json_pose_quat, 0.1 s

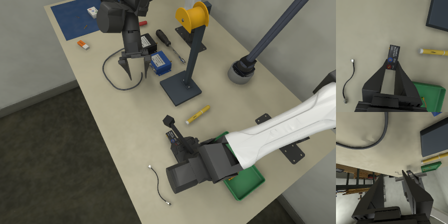R 420 -144 93, 24 64 -73, -94 35 0, 50. L 422 127 49, 0 -42 -91, -100 -1 0, 24. Camera 548 231 589, -27 -35 -90, -86 52 5
{"right": {"position": [0.420, -0.144, 0.093], "rotation": [0.299, -0.531, 0.765, 0.210], "gripper": 0.050}, "left": {"position": [0.422, 0.127, 0.049], "rotation": [0.152, 0.695, -0.687, 0.150], "gripper": 0.024}}

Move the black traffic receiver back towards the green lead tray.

{"right": {"rotation": [0.300, -0.530, 0.765, 0.209]}, "left": {"position": [0.414, 0.157, 0.033], "rotation": [0.151, 0.718, -0.663, 0.149], "gripper": 0.014}}
